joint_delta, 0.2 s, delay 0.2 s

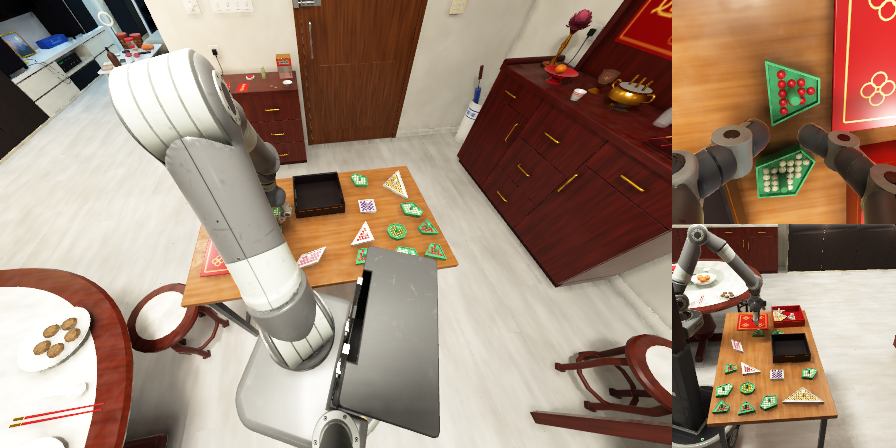R joints 39 22 -22 121 10 45 -103, 326 -377 127, 10 2 -99, 96 25 10, 21, tips 0 -23 176, 30 125 157, 0 21 178, -30 124 157. Torso joints 752. Base. Head -76 53. Camera -41 85 812, 15 -58 -80, -97 -25 0

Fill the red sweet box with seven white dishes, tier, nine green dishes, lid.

R561405474650483447393501t500500500i500500500m500500500r500499501 B500500500
